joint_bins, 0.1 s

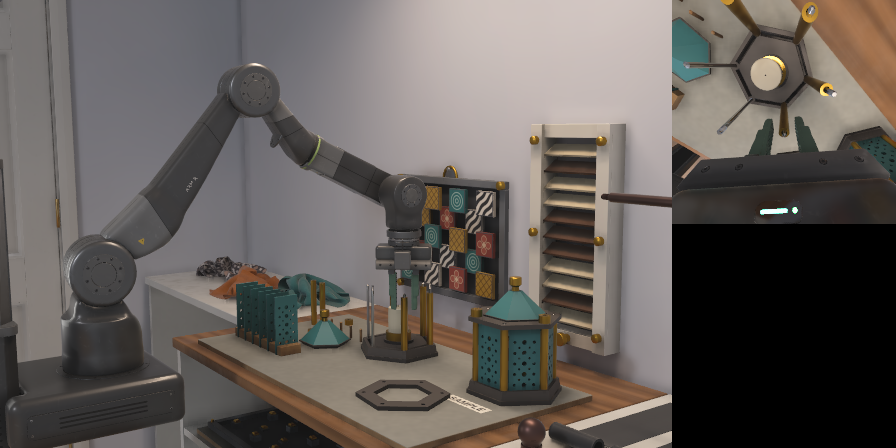R joints 9 49 68 0 63 -57, 637 -153 954, 0 0 -100, 75 -66 0, 30. Torso joints 484. Base. Camera -364 -1486 1325, 53 84 -12, 85 -53 -1

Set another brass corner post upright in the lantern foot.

128 128 128 128 129 128 70 128 128 128 128
